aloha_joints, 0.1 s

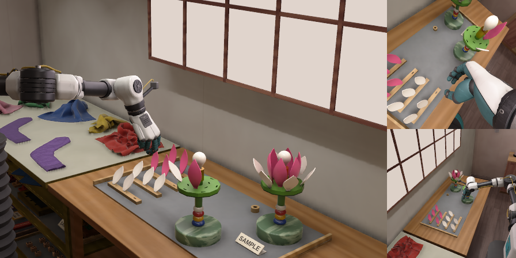R joints -12 101 102 83 -67 109, 431 -544 241, 19 43 -88, 9 -90 -42, 23, tips 15 28 124, 23 66 126, 6 65 126, -10 40 66, -22 39 59. Torso joints 368. Base. Camera -727 -1859 915, 68 65 -33, 69 -72 1
[-0.202, 1.767, 1.788, 1.444, -1.162, 1.904, 0.24, 0.015, 0.028, 0.124, 0.023, 0.066, 0.126, 0.006, 0.065, 0.126, -0.010, 0.040, 0.066, -0.022, 0.039, 0.059, 0.368, 0.000, 0.000, 0.000]

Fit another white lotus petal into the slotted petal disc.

[-0.087, 1.584, 1.786, 1.338, -1.225, 1.755, 0.24, 0.015, 0.028, 0.124, 0.024, 0.066, 0.126, 0.006, 0.066, 0.126, -0.010, 0.040, 0.066, -0.022, 0.039, 0.059, 0.368, 0.000, 0.000, 0.000]
